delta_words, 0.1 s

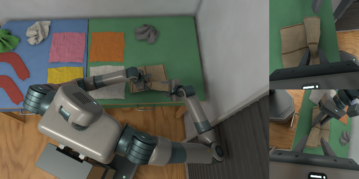R 196 1421 523, -38 83 41, -8 -47 88, 60. L 99 1516 570, 41 91 4, 9 0 -100, 31. Base. Camera 2357, 1 94 34, 100 -1 0

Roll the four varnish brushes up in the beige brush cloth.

R right 0 L away 1 tipnear 2 close 6 B500500500
